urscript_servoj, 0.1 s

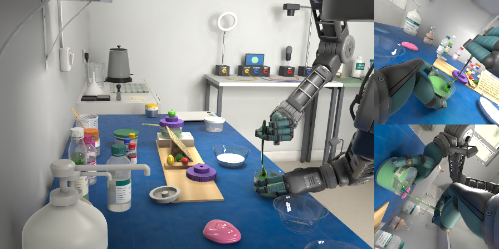R joints -41 28 -25 108 141 -38 130, 241 -50 152, 92 39 -4, -39 92 7, 0, tips 18 39 105, 20 50 107, 7 45 63, -10 43 56. L joints 24 16 -126 84 -55 -88 -164, 209 -32 25, 49 -74 -46, -84 -54 -2, 71, tips 15 -6 124, 24 -91 125, 6 -92 125, -10 -43 56. Torso joints 495. Base. Camera 584 889 433, -15 -96 -25, -99 14 3
servoj([-0.7226, 0.4874, -0.4375, 1.8932, 2.4589, -0.6673, 2.2684]) # right
rq_move(255) # right
set_thumb([0.018, 0.039, 0.105]) # right
set_index([0.020, 0.050, 0.107]) # right
set_middle([0.007, 0.045, 0.063]) # right
set_ring([-0.010, 0.043, 0.056]) # right
servoj([0.4117, 0.2845, -2.1927, 1.4732, -0.9526, -1.5442, -2.8709]) # left
rq_move(68) # left
set_thumb([0.015, -0.006, 0.124]) # left
set_index([0.024, -0.091, 0.125]) # left
set_middle([0.006, -0.092, 0.125]) # left
set_ring([-0.010, -0.043, 0.056]) # left
set_torso([0.495])
set_base([0.000, 0.000, 0.0000])

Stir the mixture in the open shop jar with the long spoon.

servoj([-0.7457, 0.4498, -0.4683, 1.8940, 2.4362, -0.6529, 2.2304]) # right
set_thumb([0.020, 0.054, 0.096]) # right
set_index([0.023, 0.037, 0.098]) # right
set_middle([0.006, 0.045, 0.063]) # right
servoj([0.4120, 0.2844, -2.1926, 1.4731, -0.9528, -1.5449, -2.8719]) # left
rq_move(107) # left
set_thumb([0.017, -0.040, 0.119]) # left
set_index([0.023, -0.074, 0.125]) # left
set_middle([0.006, -0.076, 0.123]) # left
set_base([0.000, 0.000, 0.0001])
